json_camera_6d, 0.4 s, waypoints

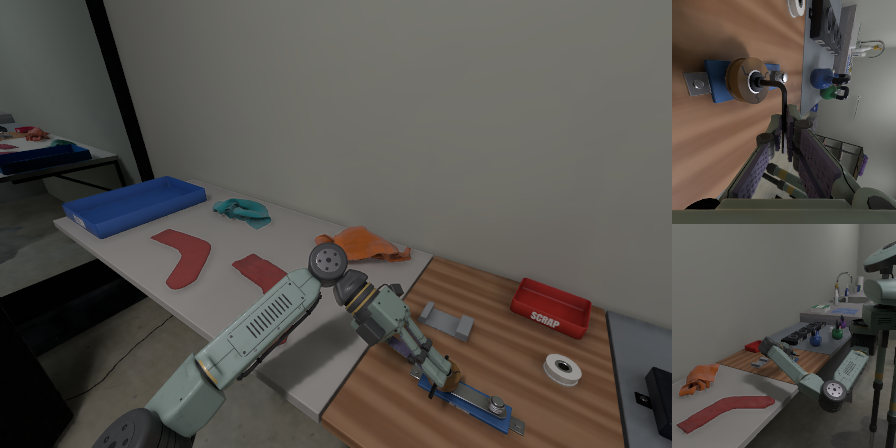R 160 238 487, 72 67 -20, 41 -64 -65, 5. Base. Camera 525, 0 -89 -46
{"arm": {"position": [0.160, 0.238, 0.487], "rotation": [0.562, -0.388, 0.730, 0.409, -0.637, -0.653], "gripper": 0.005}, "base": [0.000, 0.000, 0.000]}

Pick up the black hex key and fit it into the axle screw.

{"arm": {"position": [0.162, 0.239, 0.489], "rotation": [0.562, -0.382, 0.733, 0.414, -0.637, -0.650], "gripper": 0.000}, "base": [0.000, 0.000, 0.000]}
